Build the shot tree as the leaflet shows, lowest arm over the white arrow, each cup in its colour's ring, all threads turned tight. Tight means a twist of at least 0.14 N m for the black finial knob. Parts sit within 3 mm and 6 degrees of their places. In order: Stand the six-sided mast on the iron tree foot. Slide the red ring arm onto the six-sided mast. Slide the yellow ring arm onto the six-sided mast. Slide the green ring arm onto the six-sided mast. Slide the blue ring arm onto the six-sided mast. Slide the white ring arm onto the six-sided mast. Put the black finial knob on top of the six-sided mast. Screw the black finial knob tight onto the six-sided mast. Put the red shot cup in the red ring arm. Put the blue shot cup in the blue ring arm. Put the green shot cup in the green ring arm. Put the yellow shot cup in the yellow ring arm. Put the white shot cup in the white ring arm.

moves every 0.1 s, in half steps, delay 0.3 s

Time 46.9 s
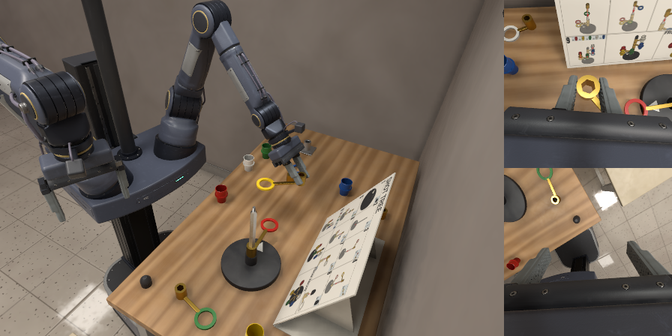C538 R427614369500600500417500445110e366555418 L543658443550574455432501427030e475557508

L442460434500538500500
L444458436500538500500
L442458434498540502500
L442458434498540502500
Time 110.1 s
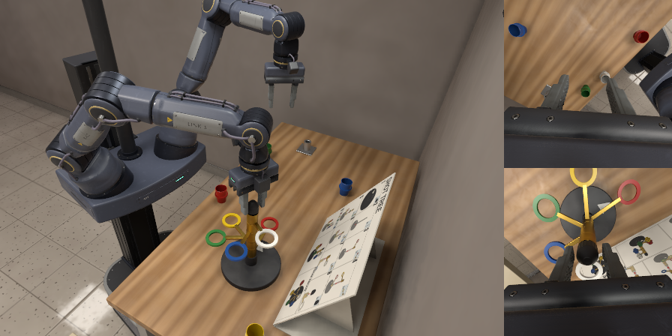C538 R506644400500600500571500571040e429578412 L527615482500600500400500493054e476558542

R496498500500484500500
hold
hold
R498498502500500500492
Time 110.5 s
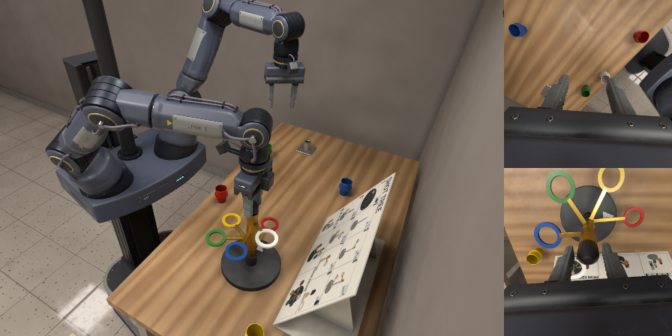C538 R506644400500600500543500590040e429578410 L527615482500600500400500493054e476558542

hold
hold
R498500500500502498492
hold
R496500500500500500492
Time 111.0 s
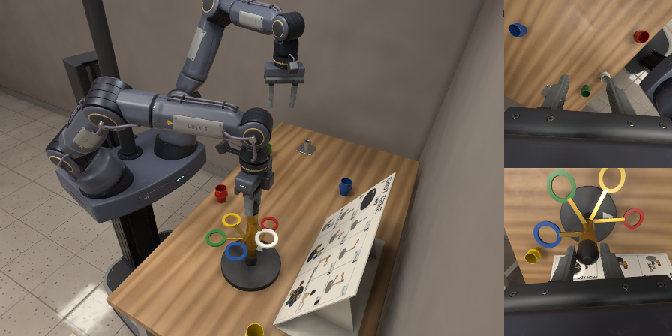C538 R506644400499600500543501591032e429579410 L527615482500600500400500493054e476558542

hold
R498500500500500500492
R498500500500524500500
R496500500500568500500
R496500500500600500500
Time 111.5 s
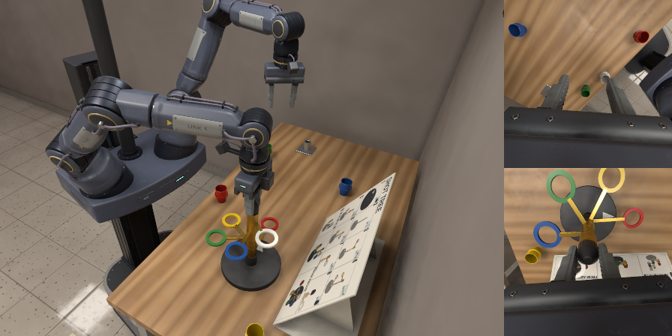C538 R506644400500600500543500590029e429578410 L527615482500600500400500493054e476558542

R496500500500614500500
R498500500500616500500
R498500500500612500500
R498500500500614500500
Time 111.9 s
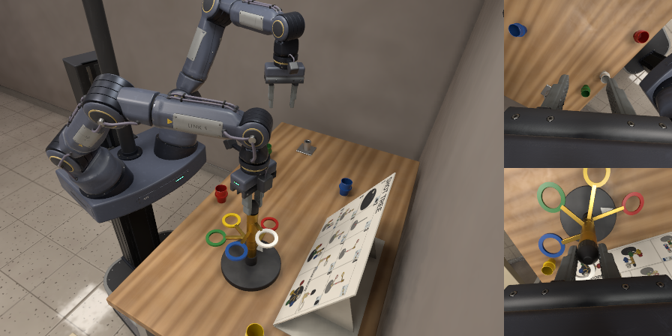C538 R506644400500600500581500558029e429577413 L527615482500600500400500493054e476558542

R498500500500614500500
R498498500500612500500
R498498500500614500500
R496498500500614500500
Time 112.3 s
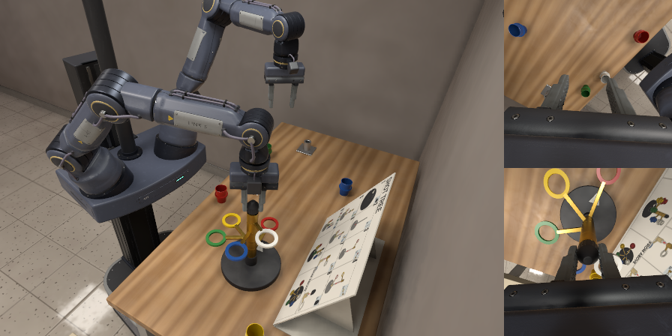C538 R506644400500600500598500481029e430576417 L527615482500600500400500493054e476558542

R496498500500614500500
R496498500500616500500e509496528
R498498500500614500500
R498498500498614500500
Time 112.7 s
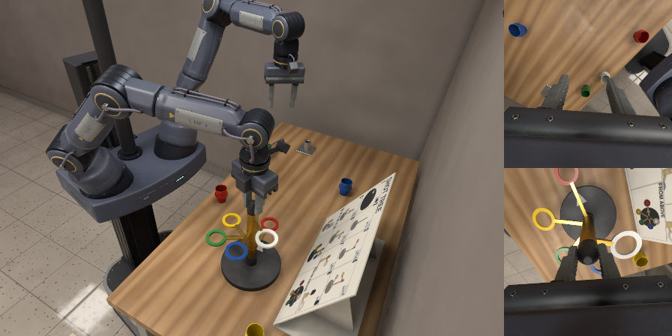C538 R506644400500600500544501410029e431575421 L527615482500600500400500493054e476558542

R498498500498612500500
R496498500500614500500
R496498500500614500500
R496498500500614500500
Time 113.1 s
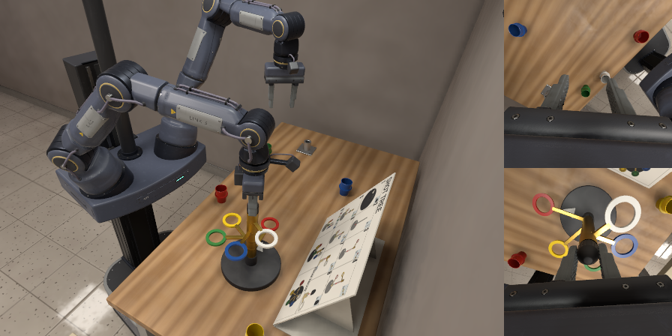C538 R506644400500600500475500403029e433575426 L527615482500600500400500493054e476558542

R496498500498616500500
R496498500500614500500
R498498500500614500500
R498498500500616500500
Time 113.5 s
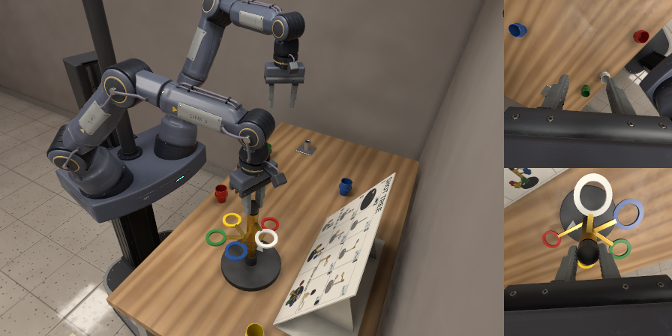C538 R506644400500600500412500452029e434574430 L527615482500600500400500493054e476558542

R496498500500614500500
R496498500500612500500e515510526
R496498500500614500500
R498498500500614500500
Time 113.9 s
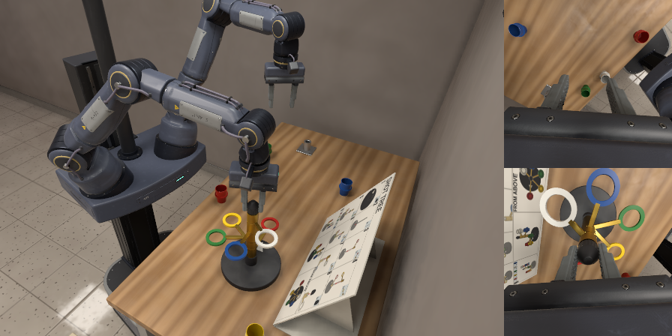C538 R506644400500600500405500531029e436575434 L527615482500600500400500493054e476558542

R496498500500614500500
R496498500500614500500
R496498500500614500500
R498498500500590500500
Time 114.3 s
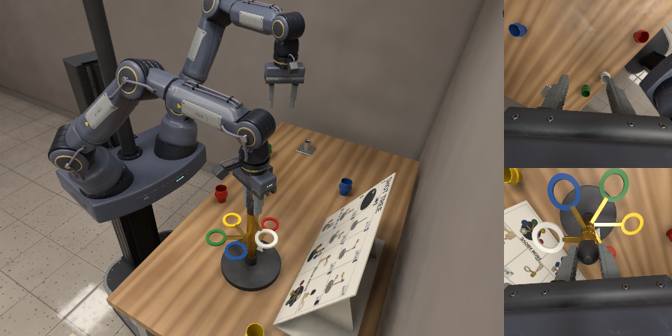C538 R506644400500600500457500590029e439577440 L527615482500600500400500493054e476558542

R498498500500546500500
R496498500500512500500
hold
hold
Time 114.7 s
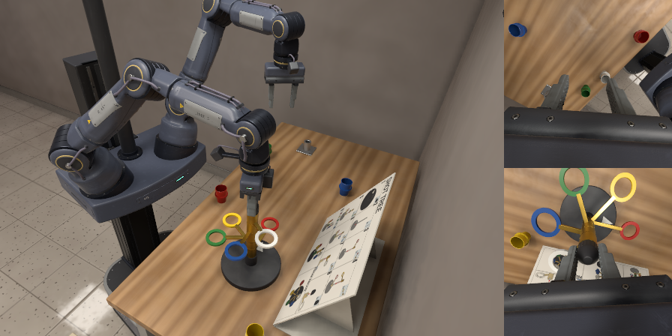C538 R506644400500600500525500597029e440579442 L527615482500600500400500493054e476558542

hold
hold
R496496500
hold
hold
R496496500500500500511
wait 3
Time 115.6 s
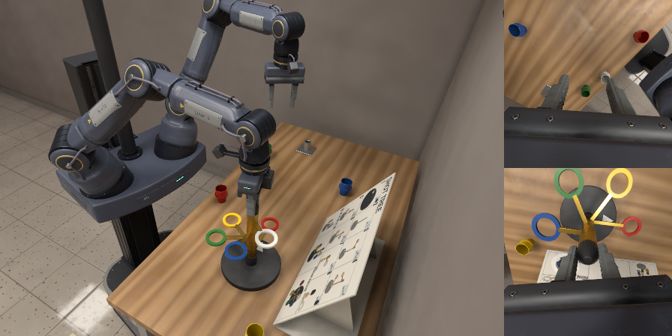C538 R506644400500600500527500596029e440578442 L527615482500600500400500493054e476558542

R496500498500476500500
R496500498500434500500
R496500500500402500500
R496500500500392500500
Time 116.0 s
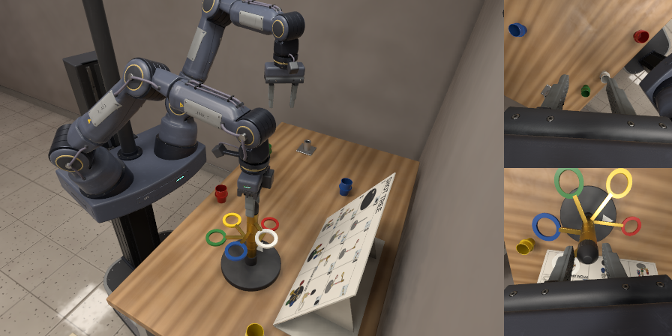C538 R506644400500600500521500598040e440578442 L527615482500600500400500493054e476558542

R496498500500388500500
R498498500500386500500e493496482
R498498500500386500500
R496498500500388500500
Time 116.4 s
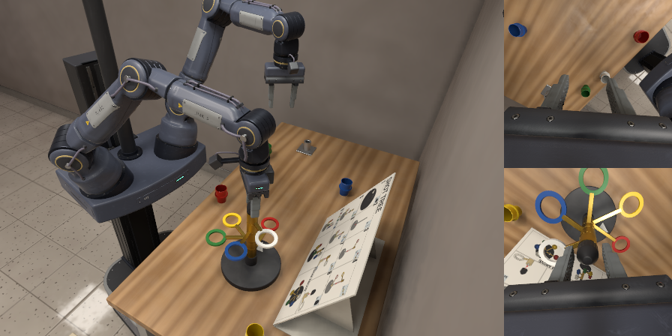C538 R506644400500600500459500591040e438576438 L527615482500600500400500493054e476558542

R496498500502390500500
R496498500502390500500
R496498498500390500500
R496498500500388500500
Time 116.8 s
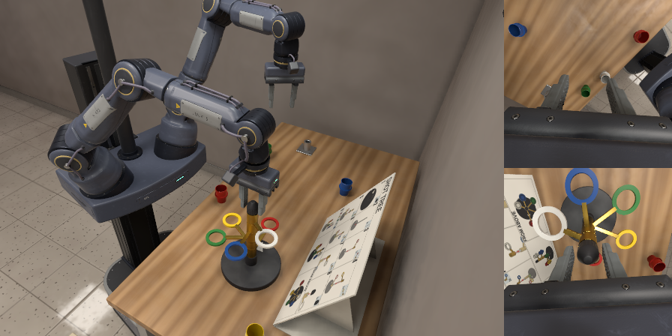C538 R506644400500600500403500524040e436575434 L527615482500600500400500493054e476558542

R498500502500390500500
R498498500500388500500
R496498500500388500500
R496498500500390500500e496502484
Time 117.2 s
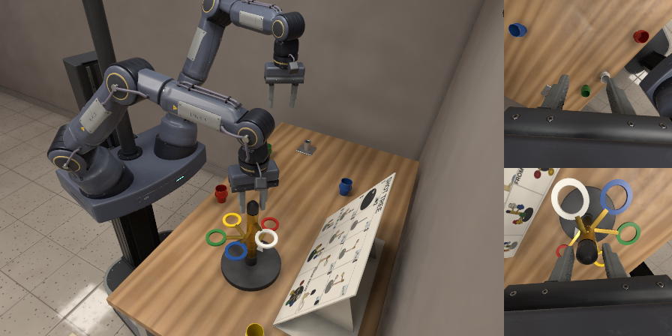C538 R506644400500600500414500448040e434574429 L527615482500600500400500493054e476558542

R496500500500388500500
R498498500500390500500
R498498500500390500500
R496498500500390500500
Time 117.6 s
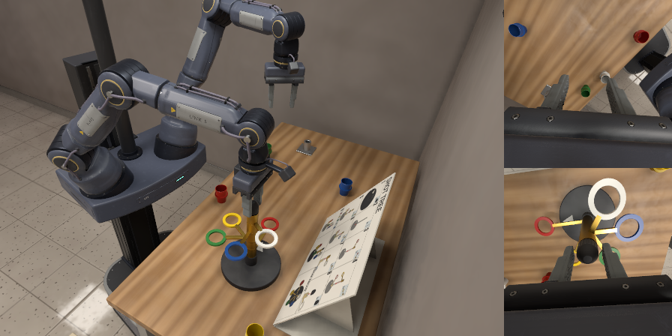C538 R506644400500600500468500405040e432574425 L527615482500600500400500493054e476558542

R496500500500388500500
R496498500500388500500
R496498500500388500500
R498498500500390500500
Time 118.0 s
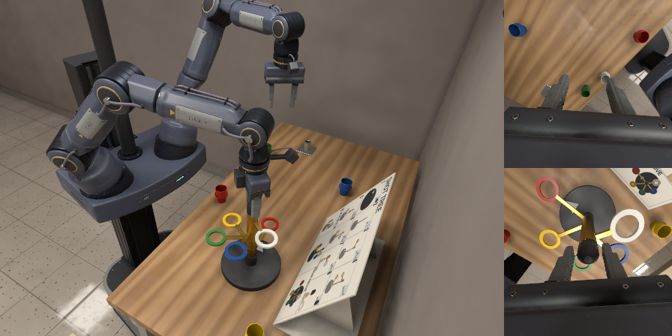C538 R506644400500600500545500411040e431575421 L527615482500600500400500493054e476558542

R498500500500388500500
R498500500500388500500
R496498500502390500500
R496498500502388500500
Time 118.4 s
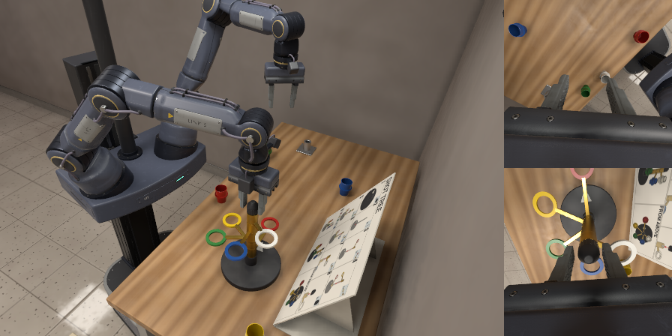C538 R506644400500600500595500470040e430576416 L527615482500600500400500493054e476558542

R496498500500388498500
R498498500500390498500e498506488
R498498500500404500500
R498502500500430500500
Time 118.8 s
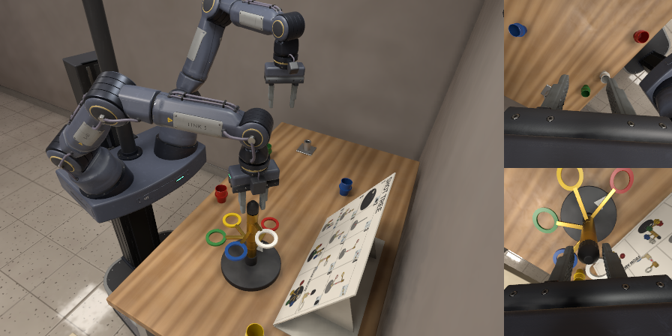C538 R506644400499600500588500547040e429578412 L527615482500600500400500493054e476558542

R496502500500460500500
hold
hold
hold
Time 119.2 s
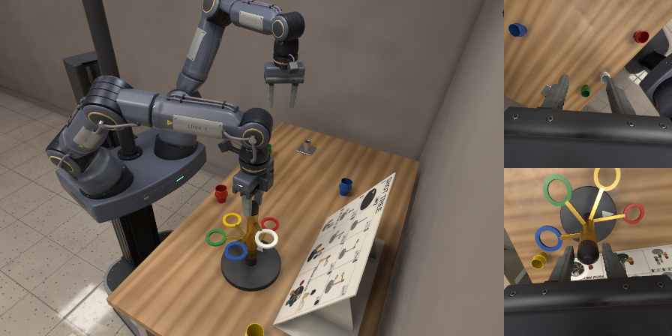C538 R506645400500600500546500589040e429579410 L527615482500600500400500493054e476558542

R498498500500500498492
hold
hold
R498498500500500500492
hold
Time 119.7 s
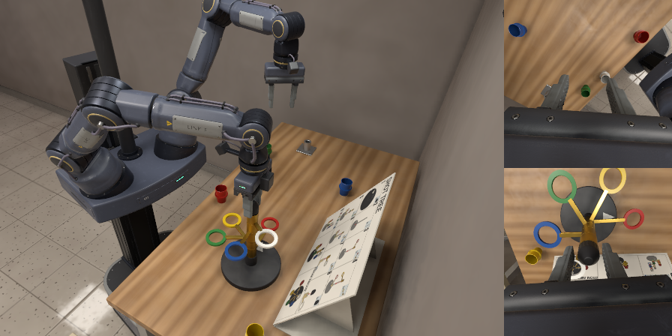C538 R506645400500600500543500590038e428578410 L527615482500600500400500493054e476558542

hold
R496498500500524500492
R496498500500568500500
R496498500500602500500
